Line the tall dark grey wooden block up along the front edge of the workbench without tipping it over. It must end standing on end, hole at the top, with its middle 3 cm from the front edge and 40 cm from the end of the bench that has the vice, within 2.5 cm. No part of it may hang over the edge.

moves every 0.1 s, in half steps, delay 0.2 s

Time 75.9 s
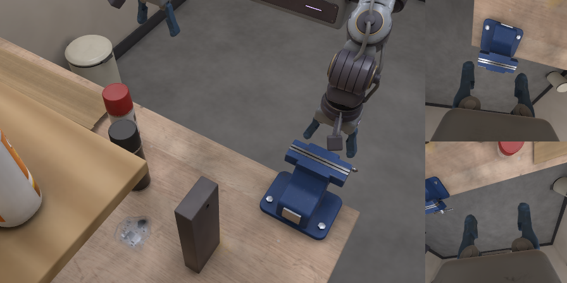C552 R465638435500600500417500555072e476575495 L550662371500600500416500555072e575578424

hold
L486498498494500503500
L465496495485500510500
L442492492476500516500
L426490491469500521500
L420488489465500523500
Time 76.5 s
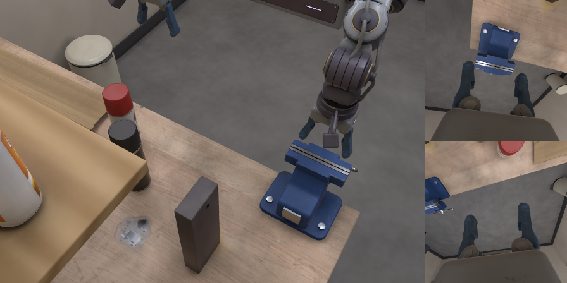C552 R465638435500600500417500555072e476575495 L546662371497600495416500555072e574578424

L418488490461502526500
L418486490461502526500
L420486489461502526500
L420488489461500526500
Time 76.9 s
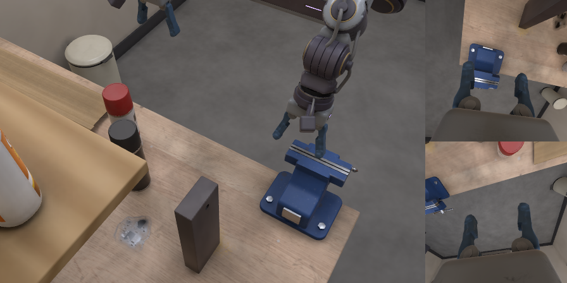C552 R465638435500600500417500555072e476575495 L532660369483595474416500555072e572577428

L420488489461500526500
L420488489461502526500
L419486487461502526500
L419488483461502526500e467520497
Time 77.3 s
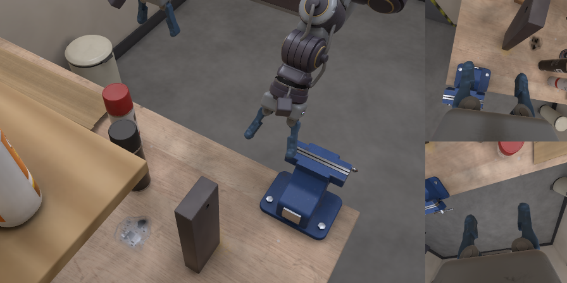C552 R465638435500600500417500555072e476575495 L518658367470583454416500555072e567577432

L416488480461500526500e473526480
L423492473467500523500e473532469
L434496463476500516500
L453500466
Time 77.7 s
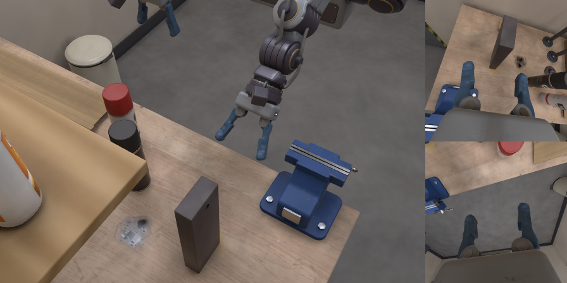C552 R465638435500600500417500555072e476575495 L504655364458565437417500556072e561580432

hold
L491500493496500503500
L500500498498500502500
hold
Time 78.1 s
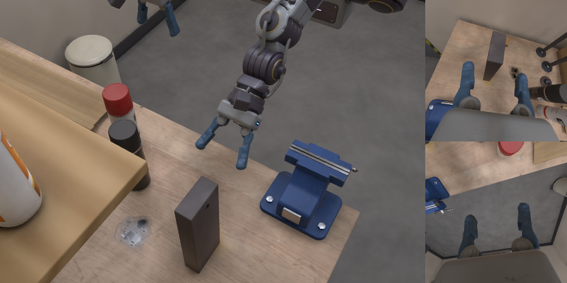C552 R465638435500600500417500555072e476575495 L496655359455558432417500556072e556585428

hold
L492510489
L480524473e491532467
L467538454e485554450
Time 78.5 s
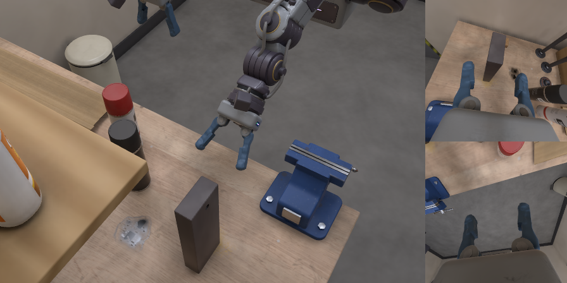C552 R465638435500600500417500555072e476575495 L496655359454557432417500556072e556585428

L461546443500500500489e478568447
L463548443
L466544448500500500479
L472536458
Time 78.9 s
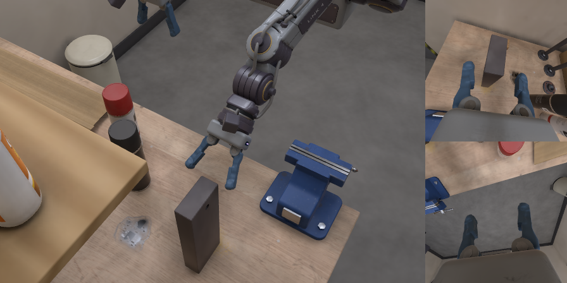C552 R465638435500600500417500555072e476575495 L490662351455558432417500555069e554593421

L477528467
L487520478
L492510489
hold
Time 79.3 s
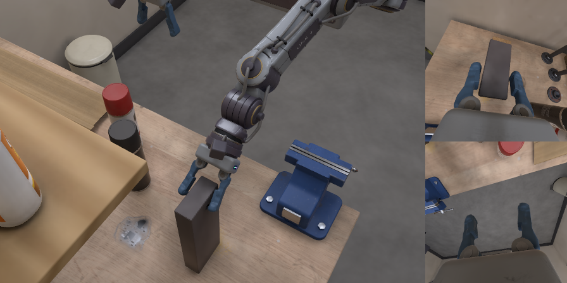C552 R465638435500600500417500555072e476575495 L485668343455558432417500555050e550604416

L500500500498500500460
L500500500498500500460
L500500500500500500460
L500500500500500500460
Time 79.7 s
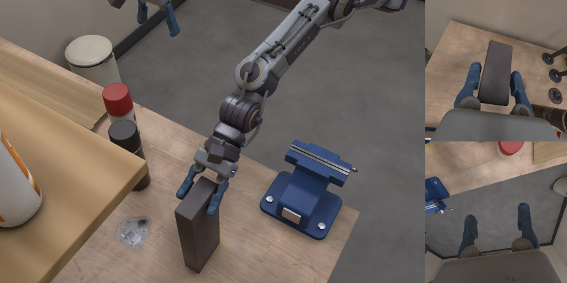C552 R465638435500600500417500555072e476575495 L485669343455557432417500556049e549607415

L500500500500500500462
hold
hold
L500492500
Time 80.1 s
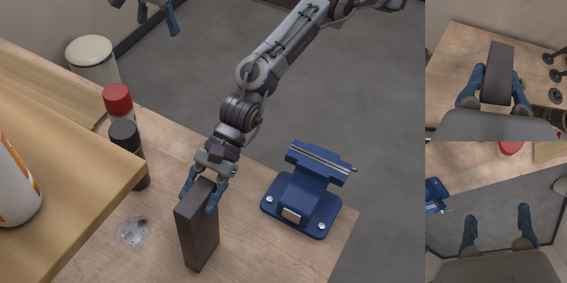C552 R465638435500600500417500555072e476575495 L485669343455557432417500556038e549607415

L500482500
L500462500
L500446498
L500446498
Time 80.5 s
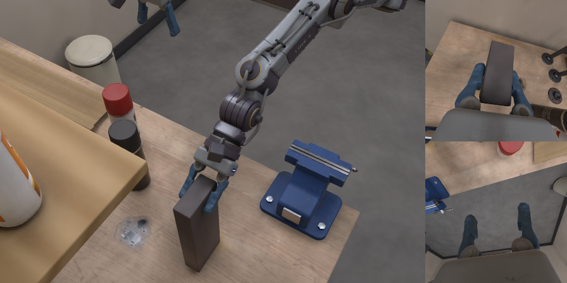C552 R465638435500600500417500555072e476575495 L485667343455558432417500556038e549606415

hold
hold
hold
L500498502
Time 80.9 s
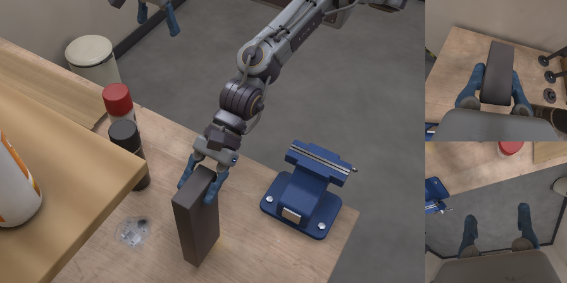C552 R465638435500600500417500555072e476575495 L485660343455558432417500556038e551602417

L500498516500508500500
L501498534500518500500
L503498548500528500500
L504500554500534500500
L503498560500538500500
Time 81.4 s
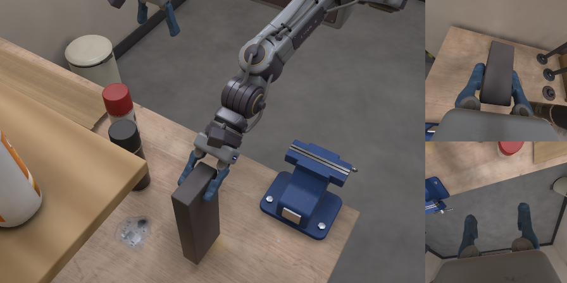C552 R465638435500600500417500555072e476575495 L485660345452557434419500559038e552600417

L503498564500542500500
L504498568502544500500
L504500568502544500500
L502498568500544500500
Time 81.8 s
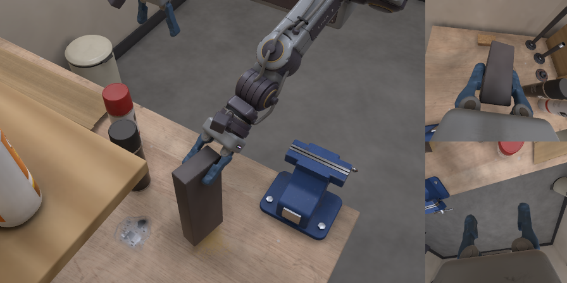C552 R465638435500600500417500555072e476575495 L486660356438557446434500575038e557593418

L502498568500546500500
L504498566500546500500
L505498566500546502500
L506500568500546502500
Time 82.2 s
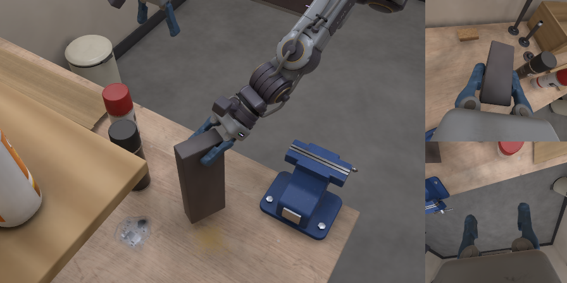C552 R465638435500600500417500555072e476575495 L486660368427558464456500590038e562589418

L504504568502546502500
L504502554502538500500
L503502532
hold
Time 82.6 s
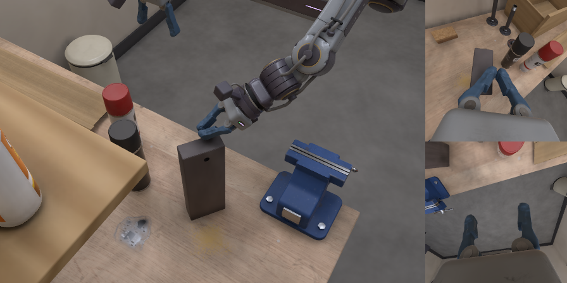C552 R465638435500600500417500555072e476575495 L487660379419557485482500598000e566588416

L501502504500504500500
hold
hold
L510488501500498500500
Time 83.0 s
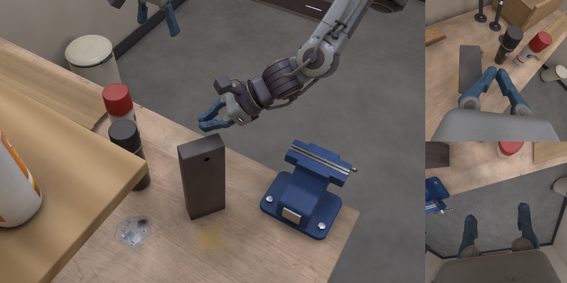C552 R465638435500600500417500555072e476575495 L488660383418557493492500600000e567588415

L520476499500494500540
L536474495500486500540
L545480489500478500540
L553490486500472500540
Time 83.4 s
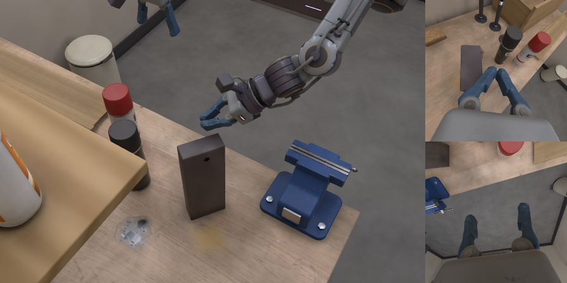C552 R465638435500600500417500555072e476575495 L489658383418557492491500600000e568587416

L556498482500470500540
L554502482500470500540
L548502483500474500540
L533500489500482500535
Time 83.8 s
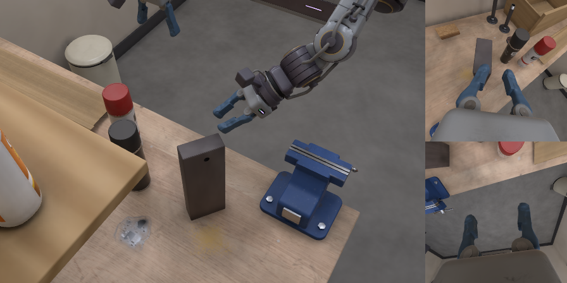C552 R465638435500600500417500555072e476575495 L498656381420557480476500597028e573581420

hold
hold
hold
hold
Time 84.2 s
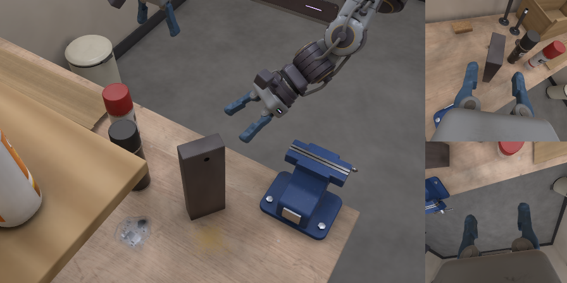C552 R465638435500600500417500555072e476575495 L504656379423557470464500593064e576579422

L479516493500502500500
L459530484
L442544476500504500500
L436546475500504500489
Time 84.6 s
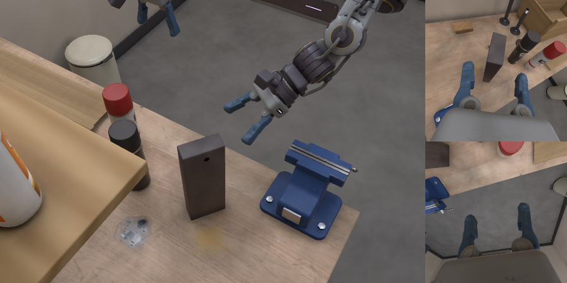C552 R465638435500600500417500555072e476575495 L504656379423557470464500593072e575579422

L440544478
L447538481500500500479
L460532486
L468524488
